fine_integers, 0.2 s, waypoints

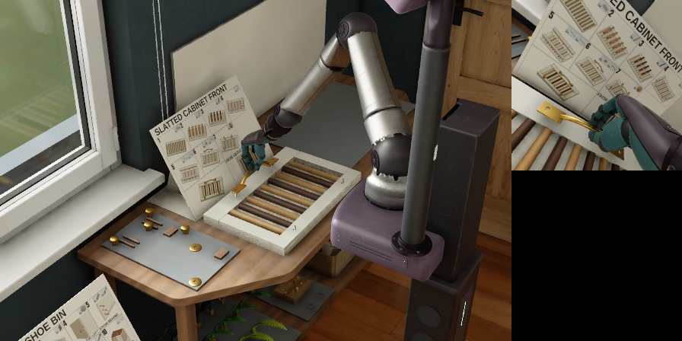R 589 -173 94, -1 0 -100, 100 -4 0, 5, tips 15 36 124, 24 55 126, 6 56 125, -10 43 56, -22 42 50. Base. Camera -540 1453 1382, 47 -69 -55, -83 -56 -1
58885,-17263,9357,-22648,-21760,97,497,1477,3578,12412,2403,5533,12580,562,5616,12545,-993,4282,5590,-2184,4162,5043,0,0,0

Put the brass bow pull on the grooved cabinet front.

59140,-18348,8574,-22220,-22171,-39,0,1637,5153,11794,2187,4626,12204,533,4832,12182,-1024,4219,5619,-2133,4123,5070,0,-9,-1
